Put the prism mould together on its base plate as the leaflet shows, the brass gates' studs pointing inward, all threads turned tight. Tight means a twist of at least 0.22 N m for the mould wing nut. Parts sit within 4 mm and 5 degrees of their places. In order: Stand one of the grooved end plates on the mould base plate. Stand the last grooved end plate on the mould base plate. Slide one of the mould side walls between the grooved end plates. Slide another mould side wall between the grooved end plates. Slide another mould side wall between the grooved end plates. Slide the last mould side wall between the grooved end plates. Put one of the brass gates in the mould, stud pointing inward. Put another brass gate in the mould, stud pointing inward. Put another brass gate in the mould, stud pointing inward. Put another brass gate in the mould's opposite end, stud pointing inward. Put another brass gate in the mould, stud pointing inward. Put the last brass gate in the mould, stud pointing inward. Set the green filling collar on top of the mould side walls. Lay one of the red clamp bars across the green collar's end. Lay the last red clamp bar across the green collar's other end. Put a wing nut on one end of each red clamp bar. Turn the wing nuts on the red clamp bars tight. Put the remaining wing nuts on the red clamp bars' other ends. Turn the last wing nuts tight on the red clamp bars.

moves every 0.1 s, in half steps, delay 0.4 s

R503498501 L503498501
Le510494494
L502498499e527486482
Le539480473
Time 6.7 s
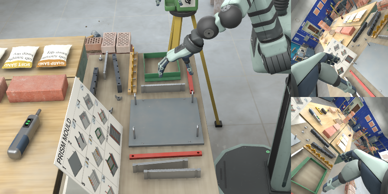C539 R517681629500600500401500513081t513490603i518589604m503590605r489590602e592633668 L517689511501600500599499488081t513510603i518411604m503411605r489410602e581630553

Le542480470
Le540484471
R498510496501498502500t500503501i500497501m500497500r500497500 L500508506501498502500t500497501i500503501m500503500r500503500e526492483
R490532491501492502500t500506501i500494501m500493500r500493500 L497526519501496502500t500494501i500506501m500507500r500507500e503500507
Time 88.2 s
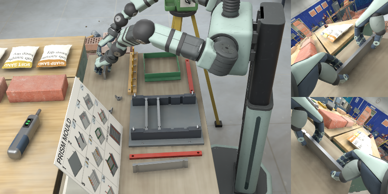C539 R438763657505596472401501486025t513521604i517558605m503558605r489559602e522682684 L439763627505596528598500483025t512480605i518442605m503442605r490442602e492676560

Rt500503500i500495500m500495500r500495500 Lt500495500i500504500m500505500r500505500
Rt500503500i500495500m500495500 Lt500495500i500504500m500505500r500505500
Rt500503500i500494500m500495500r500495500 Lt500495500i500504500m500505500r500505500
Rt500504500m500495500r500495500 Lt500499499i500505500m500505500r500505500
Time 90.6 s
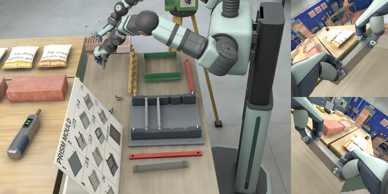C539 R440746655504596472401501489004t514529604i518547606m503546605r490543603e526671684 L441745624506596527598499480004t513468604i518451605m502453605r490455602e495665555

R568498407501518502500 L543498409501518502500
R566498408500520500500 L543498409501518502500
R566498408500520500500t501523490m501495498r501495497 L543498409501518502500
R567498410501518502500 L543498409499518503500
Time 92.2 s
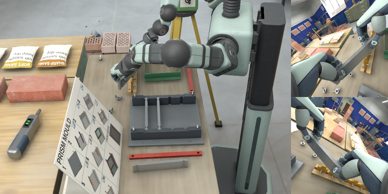C539 R477738600489596476404496527004t515530604i518547606m504546605r490542602e528647648 L467737573512596526582505444004t513468604i518451605m504452605r490454602e516659494

B488500523
B480500539
B472499552
B467499563
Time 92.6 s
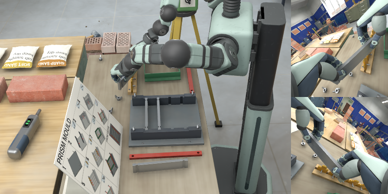C539 R477738599489596476404496526004t515530604i518547606m504546605r489542601e528647648 L467738572513596526583504444004t513468604i519451605m504452605r490454602e516659494

B464498569
L498496501 B463498571
R497500510499502498500 B464498568
Rt498523490 B469499560
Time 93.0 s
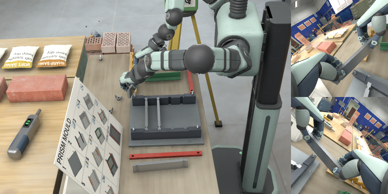C539 R486738584492596475401496514004t515530604i518547606m504546605r489543601e529647640 L479738555509596527589504455004t513468604i519451605m504452605r490454602e534659485

B475499549
B482499535
B490500519
hold
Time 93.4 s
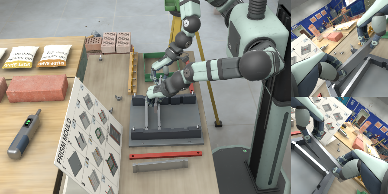C539 R505738562497596474400496494004t515530604i518547606m504546605r489543601e535647625 L503737532503596529596505474004t513468604i519451605m504452605r490454602e571659475

hold
hold
Lt500476489r501508496
hold
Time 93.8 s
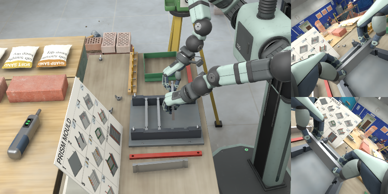C539 R514738553500596473401496486004t514530604i518547606m504546605r489543601e539647618 L515737524501596529598505482004t513468604i519451605m504452605r490454602e591659472

hold
hold
R498498505
hold
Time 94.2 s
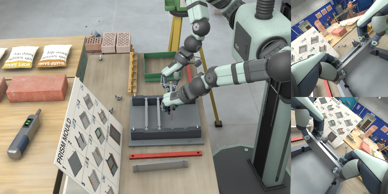C539 R513738553500596473401496486004t514530604i518547606m504546605r489543601e539647618 L514738524501596529598504482004t513468604i519451605m504452605r490454602e591659472

Rt497523489
R503500503 L503498503500500500500
R502512504500498500500 L503512503501498502500
R499526507501496502500 L502528504501496502500
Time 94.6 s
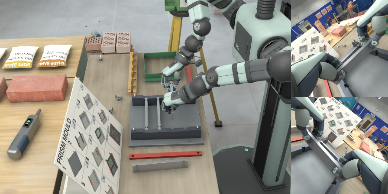C539 R513738553500596473401496486004t514530604i518547606m504546605r489543601e540647618 L515737524501596529598504482005t513469604i519451605m504452605r490454602e591659472

R495536509501496502500 L500540504501494502500
R495540509501496502500 L500542504
R498532505 L502534504
R502520504500498500500 L503520501
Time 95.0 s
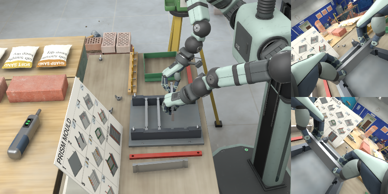C539 R513739553500596474401496485005t513530604i518547606m504546605r489543601e539648617 L515738524500596529598505482005t513469604i518451605m504452605r490455602e591660472

R502508504 L503506501499498503500
L503500501
L503498501500498500500
hold
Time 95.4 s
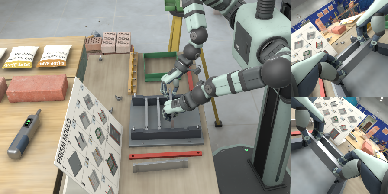C539 R512748554499597474402495483005t513530604i518547606m504546605r489543601e536652614 L514748525499595530599506485005t513469604i518451605m504452605r490455602e587664471

hold
R506494504501500502500 L503494501499500503500
R506494504499502503500 L503494501499502503500
R504498505 L501496502
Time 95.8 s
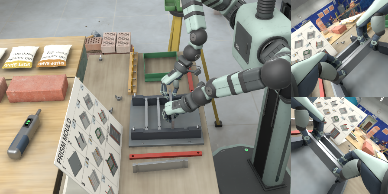C539 R512749554500597474402495482005t513530604i518547606m504546605r489543601e535653614 L515749525498595530599506485005t513469604i518451605m504452605r490455602e586665471

R502502506 L499500503
R504502505 L503502503
R508500503 L507500501
R509498501 L507498497
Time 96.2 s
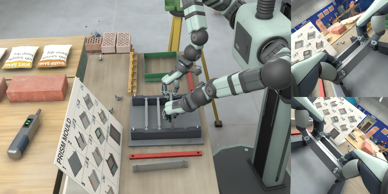C539 R512749554498596474402494483005t513530604i518548606m504546605r489543601e536653613 L515748525498595530599507485005t513469604i518451605m504452605r490455602e587665471

R506498498 L505498496
R497500499 L498498496
R493500503 L494500500
R496500506 L497502503
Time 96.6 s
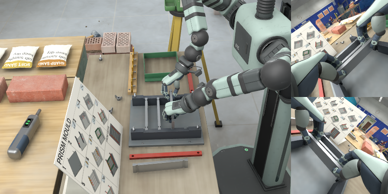C539 R513750554498597474402494483005t513530604i518548606m504546605r489543601e536654613 L515749525498595530599507484005t513469604i518451605m504452605r490454602e586665471

R503502507 L502502506
hold
hold
hold
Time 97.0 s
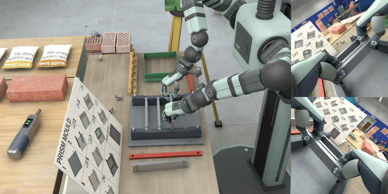C539 R512750553498596474402494483005t513530604i518548606m504546605r489543601e535654612 L514749524498595530599507484004t513469604i518451605m504452605r490455602e586665470

R505496507 L503502503
R506496509 L504502505
hold
R502498506 L501502502
